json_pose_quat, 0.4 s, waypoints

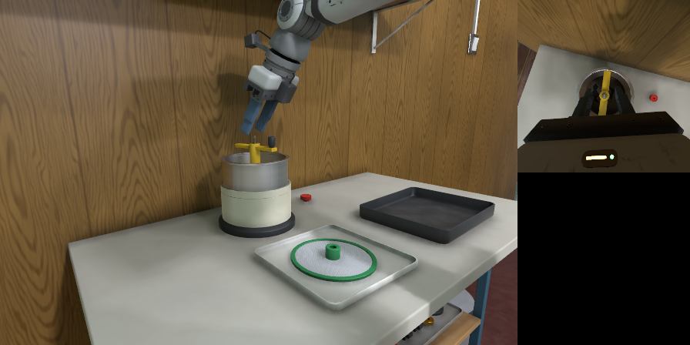R 601 -52 212, 50 7 -86, 16 -99 1, 42. Camera 136 413 262, 68 -70 -22, -72 -69 -3
{"arm": {"position": [0.601, -0.052, 0.212], "rotation": [0.017, -0.962, -0.079, -0.259], "gripper": 0.042}}

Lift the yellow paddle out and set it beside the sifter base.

{"arm": {"position": [0.600, -0.051, 0.165], "rotation": [0.017, -0.963, -0.079, -0.259]}}
